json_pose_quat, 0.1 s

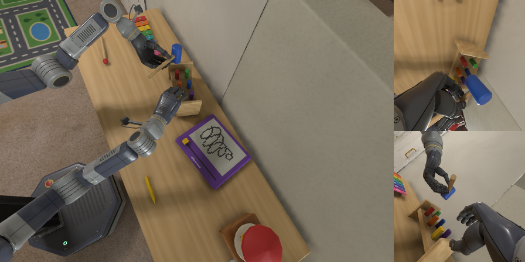R 707 59 167, 63 33 -70, 51 51 69, 48, tips 15 15 125, 21 78 125, 4 78 125, -12 79 122, -27 80 109. L 747 207 222, 61 -79 0, 5 3 100, 8, tips 15 -34 124, 20 -57 126, 4 -56 125, -13 -54 122, -28 -52 109. Camera 534 -285 797, 28 28 -92, 88 -47 12
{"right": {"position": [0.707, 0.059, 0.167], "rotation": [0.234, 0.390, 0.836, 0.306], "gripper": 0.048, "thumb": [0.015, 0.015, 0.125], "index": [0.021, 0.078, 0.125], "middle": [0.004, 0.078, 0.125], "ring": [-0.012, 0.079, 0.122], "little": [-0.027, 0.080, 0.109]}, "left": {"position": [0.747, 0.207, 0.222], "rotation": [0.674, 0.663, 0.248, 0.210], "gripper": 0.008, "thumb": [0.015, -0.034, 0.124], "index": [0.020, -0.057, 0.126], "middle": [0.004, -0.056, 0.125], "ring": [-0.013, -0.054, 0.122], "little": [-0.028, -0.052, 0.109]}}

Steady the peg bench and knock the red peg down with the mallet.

{"right": {"position": [0.708, 0.059, 0.149], "thumb": [0.015, 0.016, 0.124], "ring": [-0.012, 0.078, 0.122]}, "left": {"position": [0.748, 0.207, 0.203], "gripper": 0.000, "thumb": [0.012, -0.059, 0.114], "index": [0.020, -0.040, 0.119], "middle": [0.004, -0.049, 0.122], "ring": [-0.013, -0.052, 0.121]}}
